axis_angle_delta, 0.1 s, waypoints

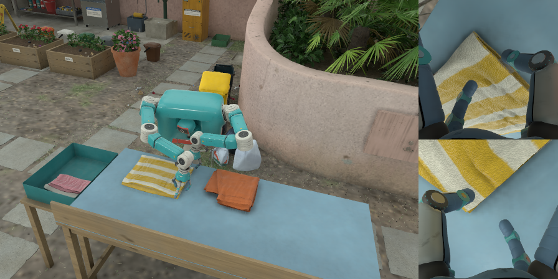R 521 20 854, -3 -11 -99, 15 98 -12, 45, tips 0 -29 123, 96 0 108, 0 29 124, -96 0 109. L 306 47 853, -2 -14 -99, 14 98 -14, 45, tips 0 29 123, 92 0 112, 0 -29 124, -95 0 110. Base. Camera 1906 287 2095, -84 -7 -54, -12 99 5

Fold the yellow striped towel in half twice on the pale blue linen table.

right position: 0.1 -0.4 -0.7; rotation: 0.06 -0.10 -0.99 0.7; gripper: 4.4; thumb: 0.0 0.0 0.0; index: -0.1 0.0 0.1; middle: 0.0 0.0 0.0; ring: 0.0 0.0 0.0
left position: 0.0 0.0 -0.6; rotation: -0.34 0.73 -0.60 0.2; gripper: 4.4; thumb: 0.0 0.0 0.0; index: 0.4 0.0 -0.4; middle: 0.0 0.0 0.0; ring: -0.2 0.0 -0.2
base: -0.1 0.0 0.0
